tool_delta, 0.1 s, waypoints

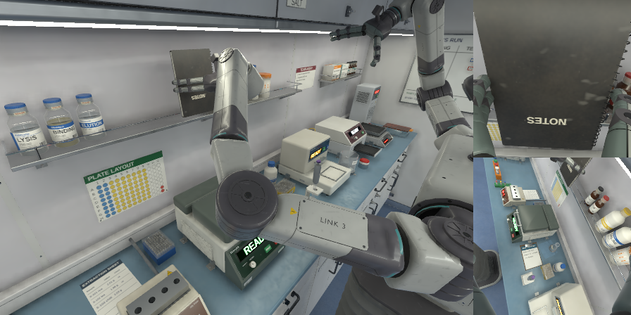R 393 51 898, -76 65 -10, -43 -38 82, 126, tips 0 -101 126, 12 102 129, -12 102 129. L -134 152 828, -70 15 70, 71 0 71, 126, tips 0 86 139, 12 -84 141, -12 -84 141. Camera 811, 1 47 88, 100 -1 0

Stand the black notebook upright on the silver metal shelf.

R500499499500500500500t500499499i500500500m500500500 L510501528500499500500t500484507i500513505m500512505
